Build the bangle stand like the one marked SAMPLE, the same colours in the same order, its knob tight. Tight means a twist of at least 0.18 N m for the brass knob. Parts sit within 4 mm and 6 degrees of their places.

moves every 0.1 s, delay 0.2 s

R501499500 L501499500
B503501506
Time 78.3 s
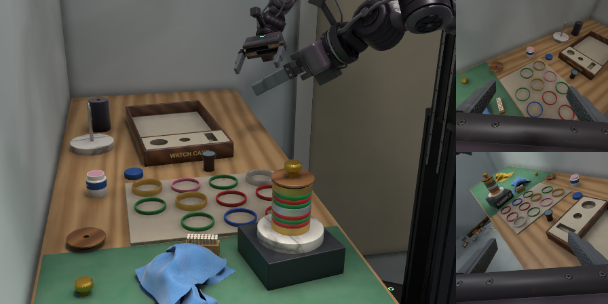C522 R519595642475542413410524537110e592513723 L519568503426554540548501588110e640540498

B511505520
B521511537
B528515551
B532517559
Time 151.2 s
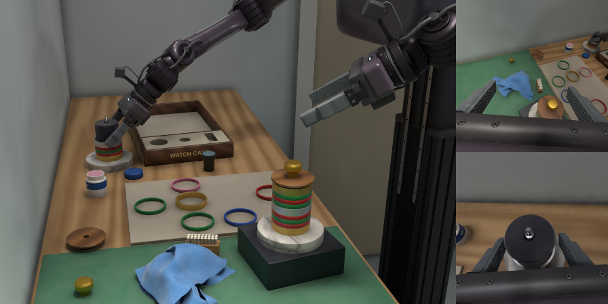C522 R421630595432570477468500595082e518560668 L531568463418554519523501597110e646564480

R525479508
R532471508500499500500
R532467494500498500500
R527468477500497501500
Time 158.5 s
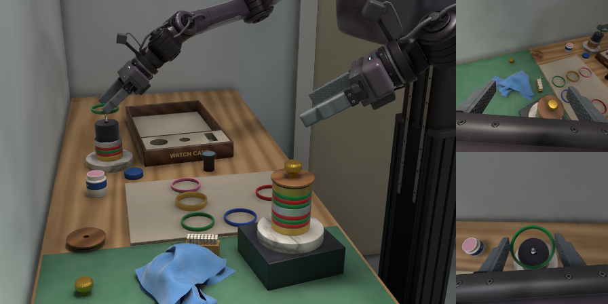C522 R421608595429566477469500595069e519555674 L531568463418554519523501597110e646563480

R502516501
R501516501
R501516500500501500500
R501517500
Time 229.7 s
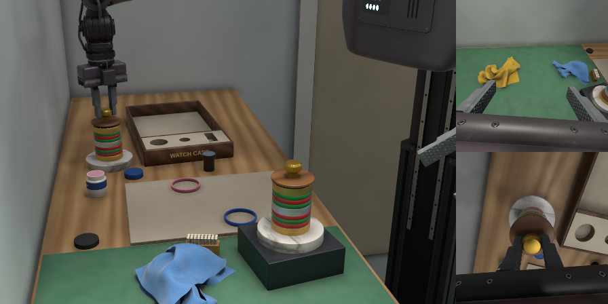C522 R423614595500600500588500548029e492528612 L560568398416554498498501600110e667563443

R501499501501552500500
R501499501500552500500
R501499501500552500500
R501499501500552500500
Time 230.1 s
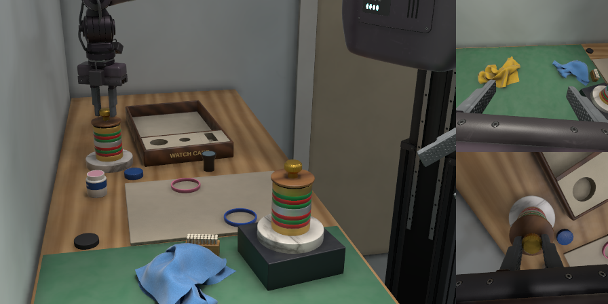C522 R423614595500600500596500471029e492529612 L560568398416554498498501600110e667563443

R501499501500552500500
R501499501500553500500
R501499501500552500500
R501499501500552500500e497502497
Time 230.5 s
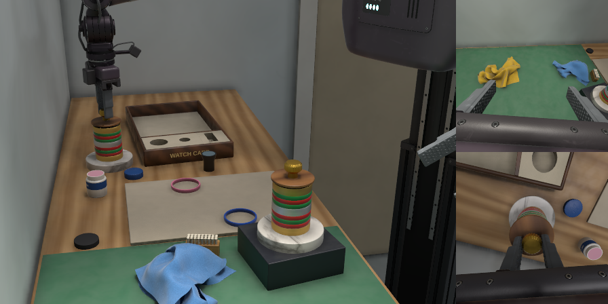C522 R423614596500600500547500412029e492530612 L560568398416554498498501600110e667563443

R500499501500552500500
R500499501500552500500
R501500501500552500500
R501500501500548500510
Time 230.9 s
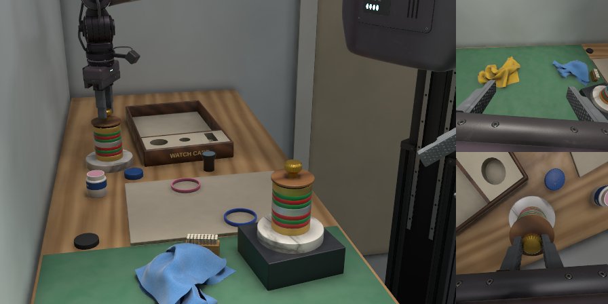C522 R423614596500600500469500405029e492531612 L560568398416554498498501600110e667563443

R501500501500530500509
hold
hold
R501499501500500500500
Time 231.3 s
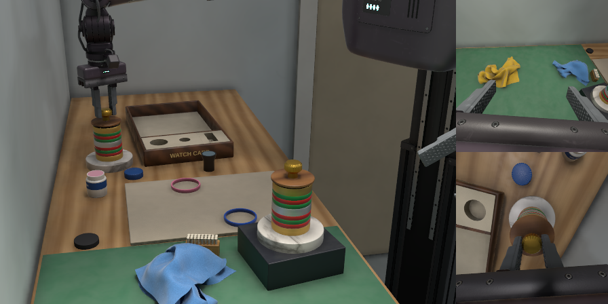C522 R423614595500600500418500443029e492532611 L560568398416554498498501600110e667563443

R501499500
R502499499500496500500
R502499499500478500500
R501499500500458501500
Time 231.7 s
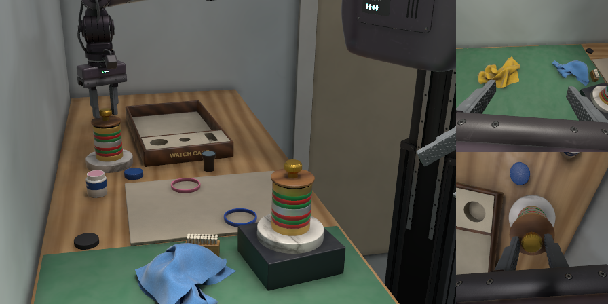C522 R422614596500600500417500444038e492532611 L560567399416554498498501600110e667563443

R501499500500450501500
R502499500500448500500
R502499500500448500500
R502499500500448500500
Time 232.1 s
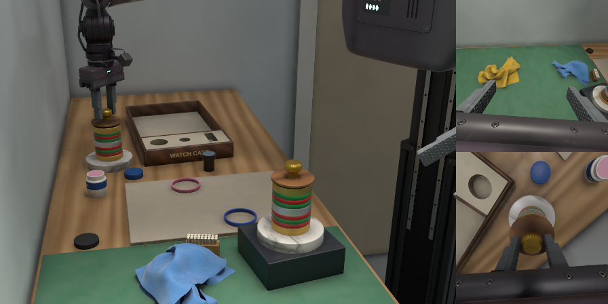C522 R423614596500600500457500410038e492531612 L560567399416554498498501600110e667563443

R501498500500447500500
R501498500500448500500
R502499500500448500500
R502499500500448501500
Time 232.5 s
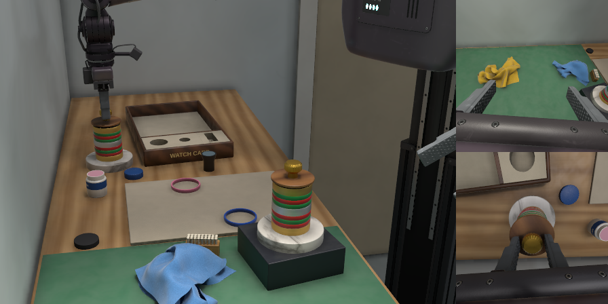C522 R423614596500600500535500406038e492530611 L560568399416554498498501600110e667563443

R501499500500448501500e500494501
R502499501500448500500
R501499500500448500500
R501499500500448500500
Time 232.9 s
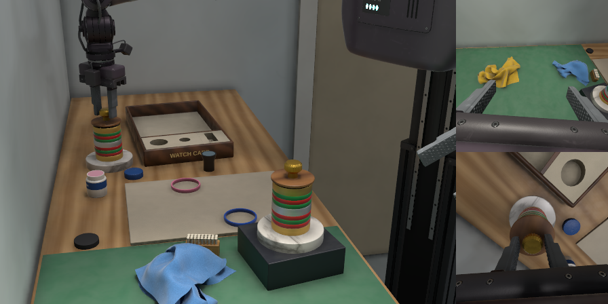C522 R423614596500600500592500460038e492529612 L560567399416554498498501600110e667563443

R501499500500448500500
R502499500500448500500
R502499500500448500500
R501499500500448501500
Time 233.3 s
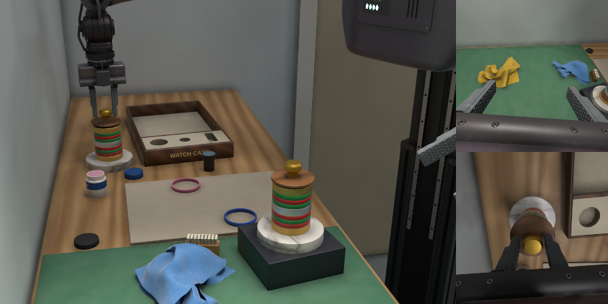C522 R422614596500600500593500538038e492528612 L560568398416554498498501600110e667563443

R502499500500448501500
R502498500500448500500
R501499500500448500500
R501499500500448500500
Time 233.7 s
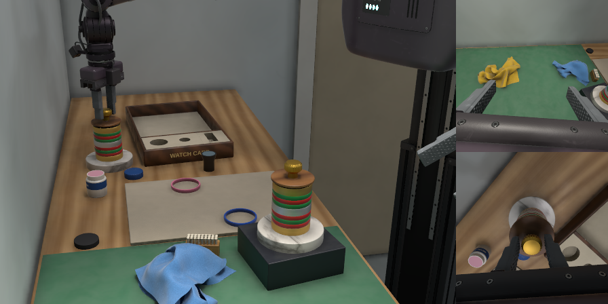C522 R423614596500600500537500593038e492527612 L560568399416554498498501600110e667563443

R501499500500448500500
R501499500500448500500
R502499500500448500500
R502499500500451500500
